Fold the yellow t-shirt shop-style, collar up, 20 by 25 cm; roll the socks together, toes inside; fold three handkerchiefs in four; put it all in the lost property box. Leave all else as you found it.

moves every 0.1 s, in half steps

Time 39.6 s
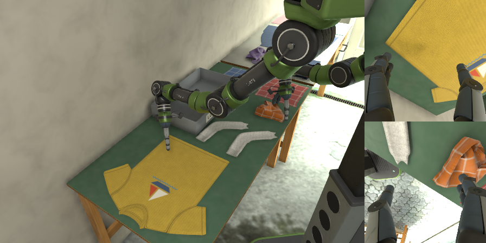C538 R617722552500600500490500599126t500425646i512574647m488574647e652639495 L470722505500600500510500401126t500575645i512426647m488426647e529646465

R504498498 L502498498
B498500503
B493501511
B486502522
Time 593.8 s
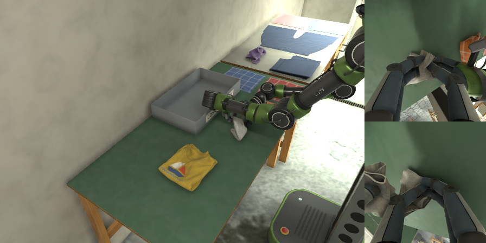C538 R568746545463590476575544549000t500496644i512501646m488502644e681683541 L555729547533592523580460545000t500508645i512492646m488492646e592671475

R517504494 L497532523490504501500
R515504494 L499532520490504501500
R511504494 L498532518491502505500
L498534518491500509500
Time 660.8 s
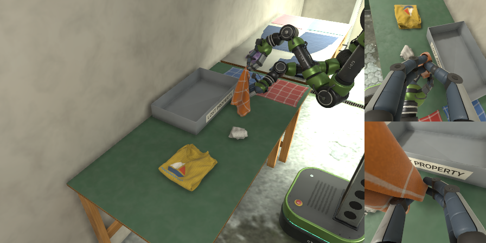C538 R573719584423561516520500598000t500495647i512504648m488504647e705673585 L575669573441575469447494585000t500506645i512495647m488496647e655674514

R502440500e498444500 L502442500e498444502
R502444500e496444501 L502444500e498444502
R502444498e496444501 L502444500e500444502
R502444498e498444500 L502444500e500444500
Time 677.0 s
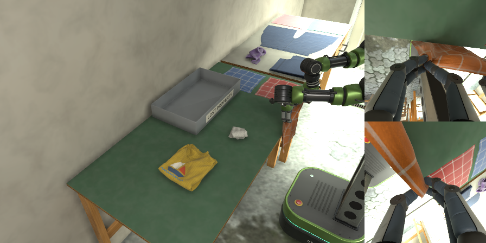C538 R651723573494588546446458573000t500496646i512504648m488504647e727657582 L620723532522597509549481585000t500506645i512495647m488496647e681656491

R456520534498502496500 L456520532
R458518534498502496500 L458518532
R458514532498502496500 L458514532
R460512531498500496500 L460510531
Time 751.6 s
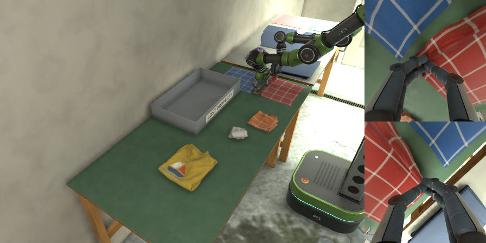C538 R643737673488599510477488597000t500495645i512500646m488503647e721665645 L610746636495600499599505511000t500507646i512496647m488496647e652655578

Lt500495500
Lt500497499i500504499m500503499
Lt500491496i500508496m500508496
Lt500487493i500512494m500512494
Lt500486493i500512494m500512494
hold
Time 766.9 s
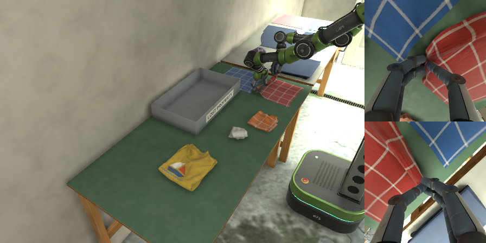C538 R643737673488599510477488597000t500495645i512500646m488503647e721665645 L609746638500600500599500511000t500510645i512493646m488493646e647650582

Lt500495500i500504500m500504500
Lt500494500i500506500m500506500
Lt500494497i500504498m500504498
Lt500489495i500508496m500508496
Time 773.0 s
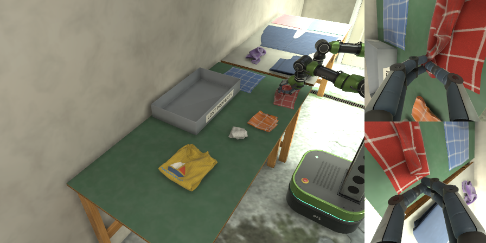C538 R670731648442575532450436559000t500495645i512501646m488501647e778672623 L636731611455574549568564464000t500508646i512495647m488496647e704673523

Rm500500499
Rt500501499i500500499m500500499
Rt500500499i500500499
hold
Rt500502499i500498499m500498499
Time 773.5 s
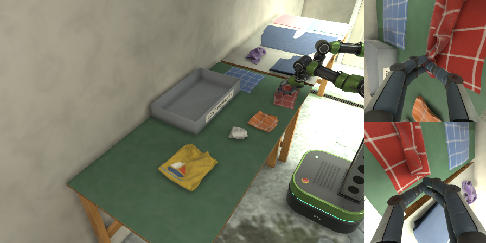C538 R670731648442575532450436558000t500494644i512503646m488503646e778672622 L636731611455574549567565464000t500508646i512495647m488496647e704673523

hold
R494498501496508499500t500498500i500503500m500503500
R484496502487520496500t500484502i500516501m500516501
R474496501481530494500t500475502i500528501m500528501
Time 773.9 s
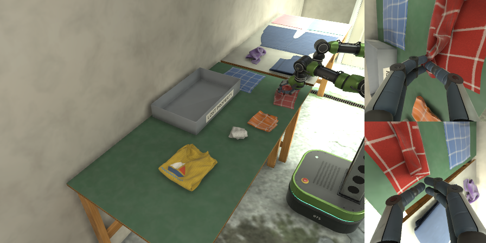C538 R669731648445577533452439563006t500487645i512510647m488511647e777673623 L636731611455574549567565464000t500508646i512495647m488496647e704673523

R470496502477536493500t500473501i500524501m500524501
R468494502475538493500i500520500m500519500
R470494502475540493500i500510499m500510499
R472496502475540493500
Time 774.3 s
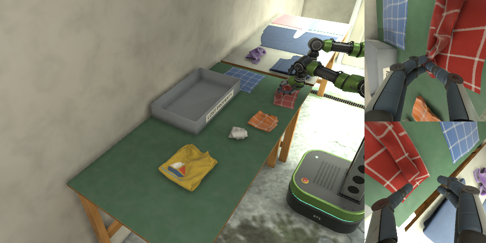C538 R664731649455583533466450580051t500465646i512533647m488533647e768674624 L636731611455575549567564464000t500508646i512495647m488496647e704673523

R472496500475540495500 L502498500
R472496500475538495500
R472496500475538495500
R472496500475538493500
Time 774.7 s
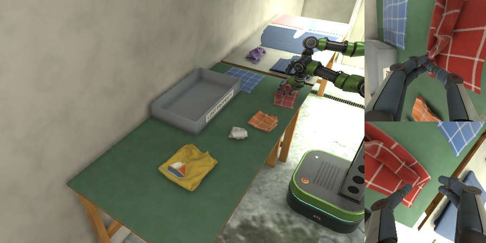C538 R660730649465589529484463592053t500465646i512534646m488534647e761675626 L636731611455575549567564464000t500508646i512495647m488496647e704673523

R471496498475538493500
R473498497475540493500
R473498497475540493500
R475498497475540493500
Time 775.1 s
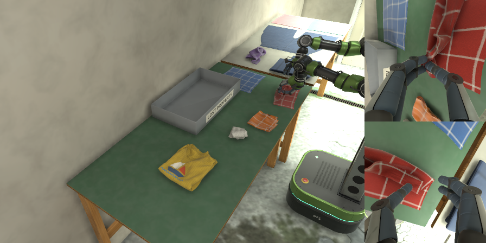C538 R655730648474594523504477597053t500464646i512534646m488535647e754675628 L636731611455575549567564464000t500508646i512495647m488496647e704673523

R475498495475538493500
R475498495477538495500
R477498493477538495500
R475498493479538493500
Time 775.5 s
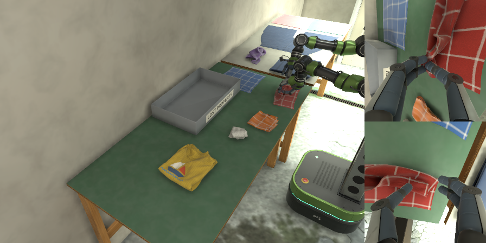C538 R651730647482597515524490596053t500464646i512534646m488535647e748674630 L636731611455575549567564464000t500508646i512495647m488496647e704673523

R475502491481538490500
R472506489485538490500
R472512485485538490500
R472518485487538490500
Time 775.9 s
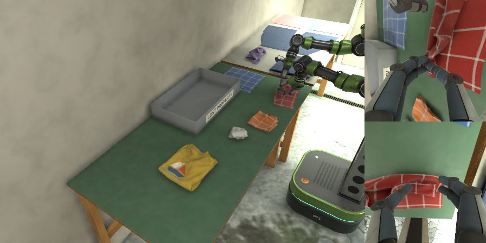C538 R647732646490599509544497590053t500464646i512534646m488535647e743673631 L636731611455575549567564464000t500508646i512495647m488496647e704673523

R474522485486538488500
R478524487486538488500
R483526490486538488500
R491528495489530491500
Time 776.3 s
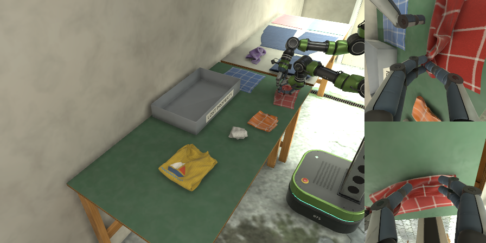C538 R643735644498600503560499580053t500464646i512534646m488535647e738672632 L636731611455575549567564464000t500508646i512495647m488496647e704673523

R496532499
R502538500
R502542500
R502534500
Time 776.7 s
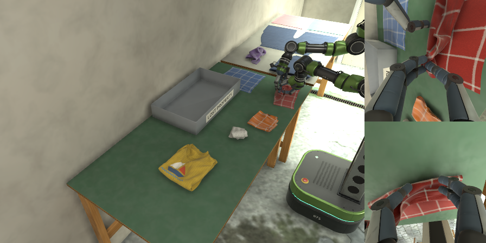C538 R643742644500600500566500575053t500464646i512534646m488535647e736672633 L636731611455575549567564464000t500508646i512495647m488496647e704673523

hold
hold
hold
hold
R506496497502498512500
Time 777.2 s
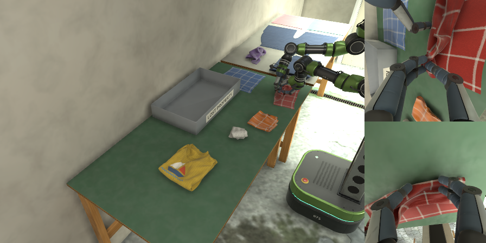C538 R643744644500600500566500575053t500464646i512534646m488535647e736672633 L636731611455575549567564464000t500508646i512495647m488496647e704673523

R509494495505496524500 L504500498
R515492494506496533500 L506500497
R519490493507494535500 L507500495
R521492493507494537500 L507500495
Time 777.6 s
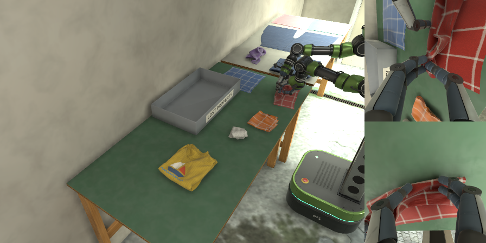C538 R644743643483598503563509577053t500464646i512534646m488535647e745674631 L636731610455574549567565464000t500508646i512495647m488496647e704673523

R521494493509494535500 L507500495
R521498493 L509502495502502502500
R521498493506498511500 L511502493506506501500
R521498491 L511506491508508501500
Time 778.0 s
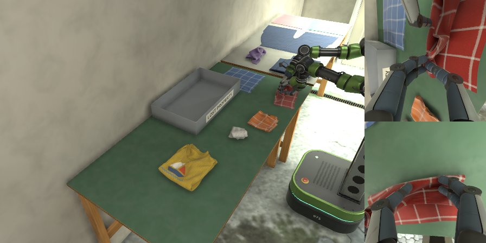C538 R647742642470595506560514579053t500464646i512534646m488535647e755675628 L638732610456573551567565464000t500508646i512495647m488496647e705672522

R525500489504500498500 L511506489508508501500
R529500488503500496500 L514510486506508501500
R531502488503500494500 L516512484506508503500
R535502489501500494500 L516512484508510503500
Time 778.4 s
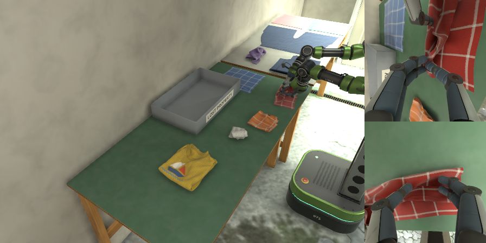C538 R651743640473596508560511579053t500464646i512534646m488535647e758675627 L639733608458571556564567464000t500508646i512495647m488496647e708671519

R533502490501500494500 L516514484508510503500
R535502489501500496500 L516514484508510501500
R535502487503500496500 L516514484508508501500
R533500490503500496500 L518516484506508501500
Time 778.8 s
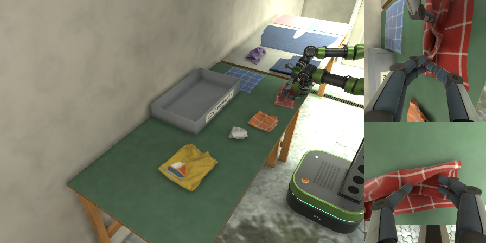C538 R656743639475596508561509579053t500464646i512534646m488535647e762674625 L642735606460568561562569463000t500508646i512495647m488496647e712670517

R535502489503500494500 L518518482506508503500
R535502489503502494500 L518522482506508503500
R535502491503502494500 L519526479506508503500
R535502491503502494500 L519526479506508501500
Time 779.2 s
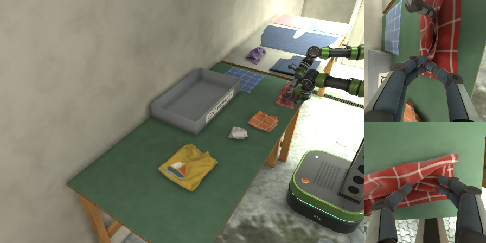C538 R662743637478597510561505579053t500464646i512534646m488535647e767674624 L644739603462565565560571463000t500508646i512495647m488496647e716669515

R535502491503502494500 L518522482506508503500
R535502491503502494500 L516518484506508501500
R535502491501502494500 L511514489506508503500
R533502492501500496500 L507508493
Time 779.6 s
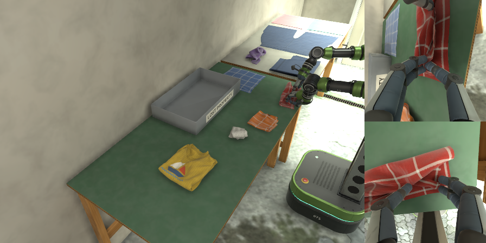C538 R668744636482598512562502578053t500464646i512534646m488535647e771674624 L647742600465562570557574463000t500508646i512495647m488496647e719668515

R533502492499500496500
R533502490
R531500490498500496500
R531500490t500501499
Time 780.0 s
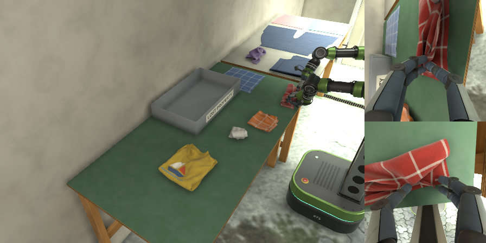C538 R673744634484598512562501578054t500463646i512534646m488535647e775673623 L647743600465562571556574463000t500508646i512495647m488496647e720667515

R531500490
R529500492498500498500
R527500490
R519500493
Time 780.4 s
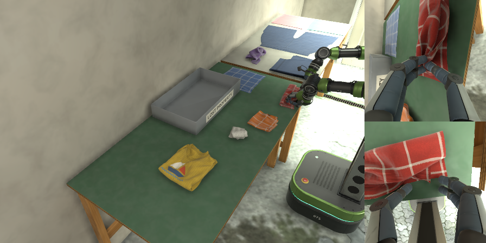C538 R677744632485598510562501578053t500464645i512534646m488535647e779672622 L647743600465562570556574463000t500508646i512495647m488496647e720667515

R512500496500500498500
hold
R502500500t500500501
hold
hold
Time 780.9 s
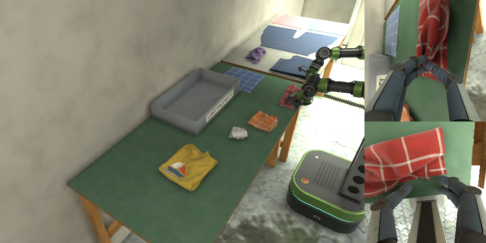C538 R678744632486598510562501578053t500464646i512534646m488535647e780672622 L647743600465562570556574463000t500508646i512495647m488496647e720667515

hold
R504478498502494502500t500504500i500496500m500496500
R504458498504486501500t500512500i500488500m500488500
R506448497506480503500t500513500m500488500
R504452498508478501500t500512500i500488500m500488500
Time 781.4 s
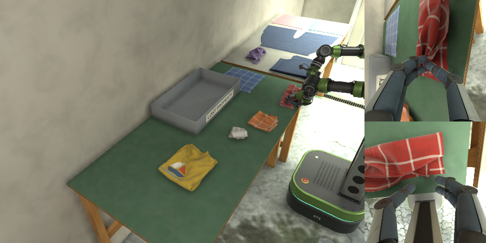C538 R679739632484598511558500582036t500473646i512526646m488526647e781672622 L647743600465562570556574463000t500508646i512495647m488496647e720667515

R504466498510472501500t500504499i500497500m500497500
R502478498512466498500t500503500i500498500m500497500
R500488500514462498500t500504499i500498500m500497500
R500492500514460498500t500509497i500494498m500494498
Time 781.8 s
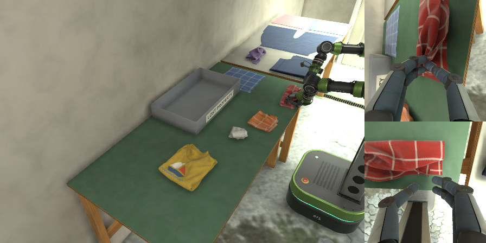C538 R679735632482597515543494590025t500479645i512521646m488521647e781672622 L647743600465562570556574463000t500508646i512495647m488496647e720667515

R500492500514458498500t500502500i500499500m500498500
R502492500514458496500t500498500i500499500
R502494500516458496500t500496502i500501501
R502494500516458496500
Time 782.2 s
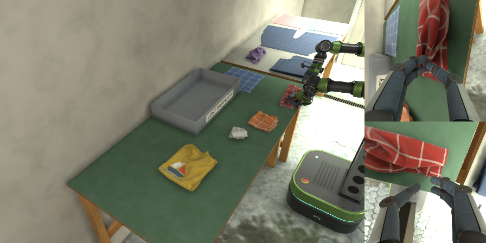C538 R679734632480596518521486597021t500481645i512519646m488519646e778672623 L647743600465562570556574463000t500508646i512495647m488496647e720667515

R502494500516458498500
R502494502516458498500
R502496502514458498500
R500496502514458496500
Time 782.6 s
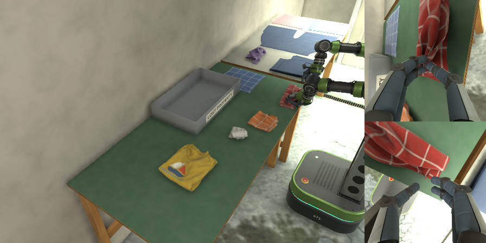C538 R679733632476595521497477597022t500480646i512519647m488519647e777673624 L647743600465562570556574463000t500508646i512495647m488496647e720667515

R500498502514458496500
R500498502516458496500
R500498502516458498500
R501498504516458498500
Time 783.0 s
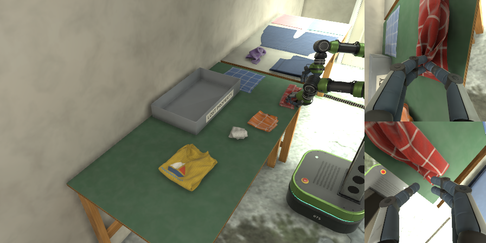C538 R679733633473593523474470592022t500480646i512519647m488519647e775673624 L647743600465562570556574463000t500508646i512495647m488496647e720667515

R501498504516458498500
R501498504516458496500
R501498504516458496500
R501500504514460496500
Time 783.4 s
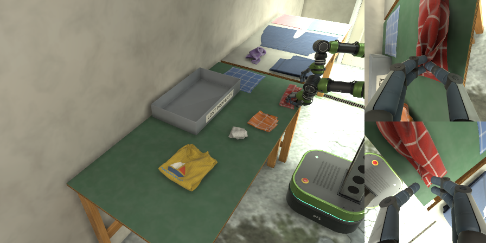C538 R679732633469592524453463580022t500480646i512519647m488519647e774673625 L647743600465562570556574463000t500508646i512495647m488496647e720667515

R501500504510470499500
R500500502
hold
hold
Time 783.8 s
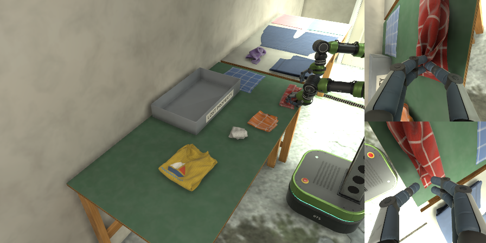C538 R679732634466591524443460571022t500480646i512519647m488519647e773673625 L647743600465562570556574463000t500508646i512495647m488496647e720667515

hold
R492508501495506493500
R486516502492510485500
R480522503487514479500
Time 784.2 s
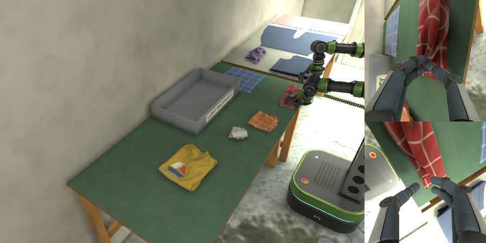C538 R678734634471593522443464574022t500480646i512519647m488519647e771674625 L647743600465562570556574463000t500508646i512495647m488496647e720667515

R480524503487516477500
R482524502485516480500
R484524504485516480500
R488524504485516480500
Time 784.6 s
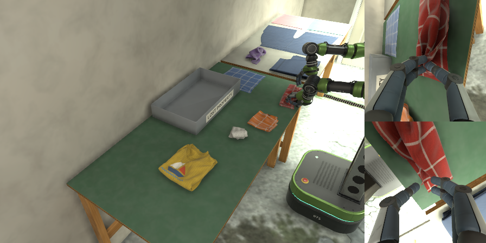C538 R675738634484597517447477581022t500480646i512519647m488519647e761675626 L647743600465562570556574463000t500508646i512495647m488496647e720667515

R492522503485514480500
R496522502488512481500
R498522500486506488500
R500522500487504490500
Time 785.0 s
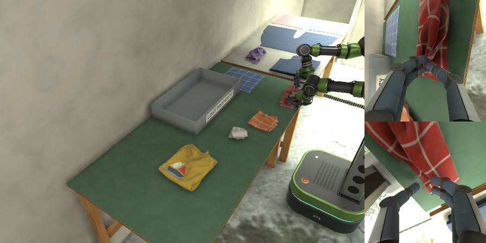C538 R674742635494599510450489586022t500480646i512519647m488519647e753675628 L647743600465562570556574463000t500508646i512495647m488496647e720667515

R500522500487502492500
R500520500487502494500
R500520502489502493500
R502514502
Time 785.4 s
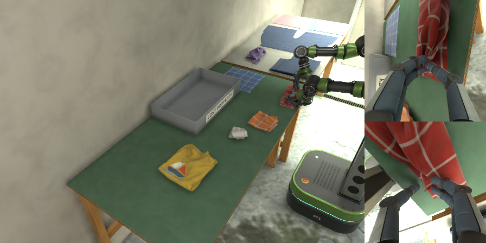C538 R674746635498600503451497587022t500480646i512519647m488519647e749674629 L647743600465562570556574463000t500508646i512495647m488496647e720667515

hold
hold
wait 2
Rt500505500i500496500m500496500
Rt500506500i500495500m500495500
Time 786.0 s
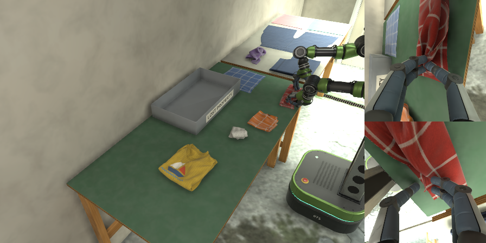C538 R674746635499600502451498587021t500481646i512519646m488518647e748674629 L647743600465562570556574463000t500508646i512495647m488496647e720667515

R500500500m500495500
Rt500506500i500495500m500495500
Rt500506500i500495500m500495500
Rt500506500m500495500
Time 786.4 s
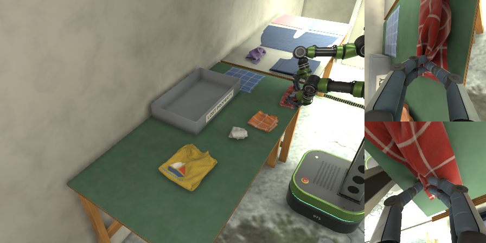C538 R674746635499600502451498587007t500488646i512513646m488512647e748674629 L647743600465562570556574463000t500508646i512495647m488496647e720667515

Rt500506500i500495500m500495500
Rt500506500i500495500m500495500
Rt500506500i500495500m500495500
Rt500506499i500495500m500494500
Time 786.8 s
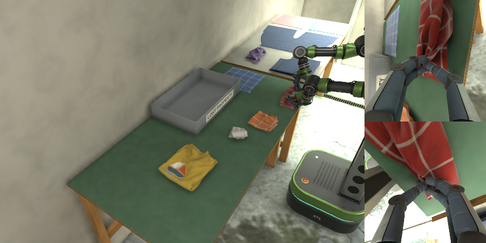C538 R674746635499600502451498587000t500494646i512508647m488508647e748674629 L647743600465562570556574463000t500508646i512495647m488496647e720667515

Ri500495500m500494499
Rt500503499i500495500m500493499
Ri500494500
Rt500504498i500498499m500496498
Rt500511495i500494497m500492496
Rt500517492i500490495m500487494
R502502500t500520489i500486493m500484492
R500502502
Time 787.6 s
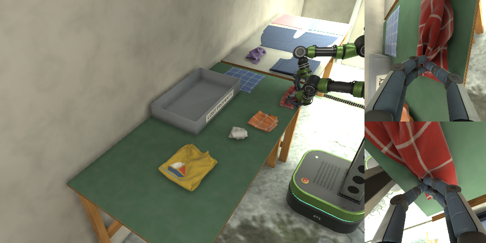C538 R674746635499600502451498587000t500496646i512505647m488505648e748674629 L647743600465562570556574463000t500508646i512495647m488496647e720667515

R499502506t500518490
R497502508i500487494
R497502508
R497502508
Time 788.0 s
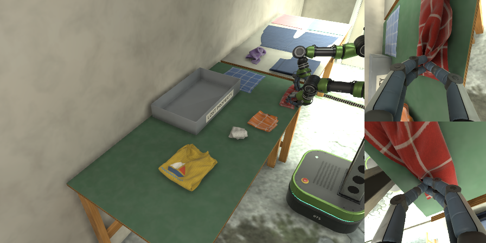C538 R673746636499600502451498587000t500497646i512505647m488505647e747674629 L647743600465562570556574463000t500508646i512495647m488496647e720667515

R497502508
R497502508
hold
R499502504
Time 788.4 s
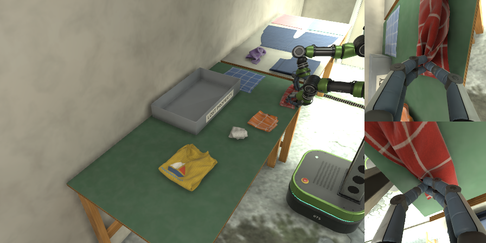C538 R673746637499600502451498587000t500497646i512505647m488505647e747674630 L647743600465562570556574463000t500508646i512495647m488496647e720667515

hold
hold
hold
R502490500505498505500
R504480498510496513500
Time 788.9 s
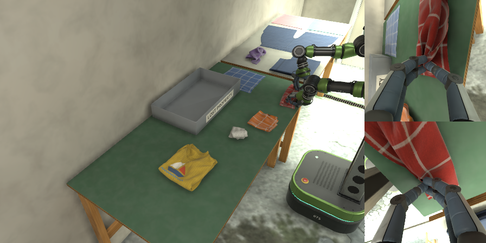C538 R673745637498600503451496587000t500498645i512503646m488505647e747674630 L647743600465562570556574463000t500508646i512495647m488496647e720667515

R507472495514494518500
R509468495517492520500
R509466493517492520500
R509468493514492518500
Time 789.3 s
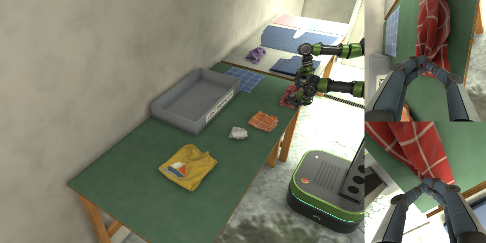C538 R674740636487598512448483584000t500498645i512503646m488505647e755675627 L647743600465562570556574463000t500508646i512495647m488496647e720667515

R505476495510496513500
hold
hold
hold
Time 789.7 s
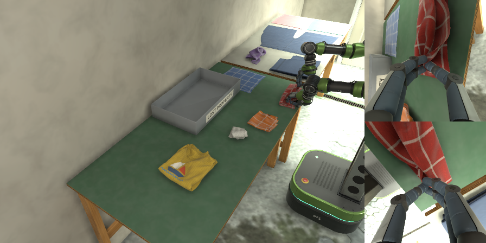C538 R674738636483597515448478583000t500498645i512503646m488505647e759675627 L647743600465562570556574463000t500508646i512495647m488496647e720667515

hold
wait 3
R502494500 L500494500
R502482500e502484500 L500482500e500484502
R502464500e502466500 L500464500e500466502
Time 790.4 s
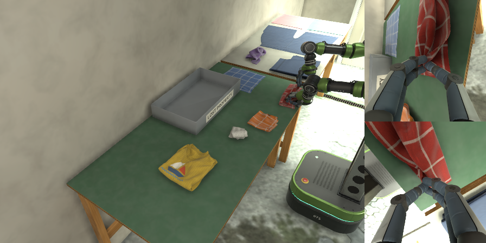C538 R674737636483597514448478583000t500498645i512503646m488505647e759674627 L647742600465562570556574463000t500508646i512495647m488496647e720667515

R502446500e502450500 L502446498e500450500
R502436500e502444500 L502436500e502444500
R502436500e500444500 L502436500e502444500
R502440500e500444500 L502440500e500444500
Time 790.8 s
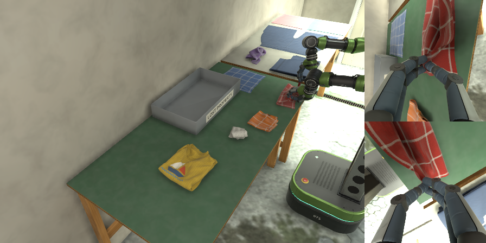C538 R674728636483597514448478583000t500498645i512503646m488505647e759666626 L647733600465562570556574463000t500508646i512495647m488496647e720659515

R502444500e500444500 L502444500e500444500
R500452500e500444500 L502452500e498446502
R500466500e500454500 L502466500e496456502
hold
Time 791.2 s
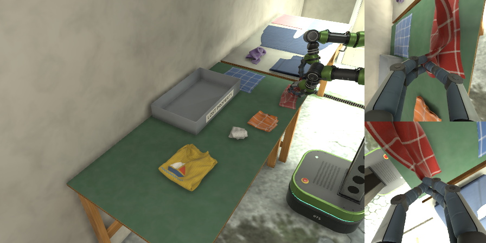C538 R674720636483597514448478583000t500498645i512503646m488505647e759657627 L647725600465562570556574463000t500508646i512495647m488496647e720650515

hold
hold
hold
hold
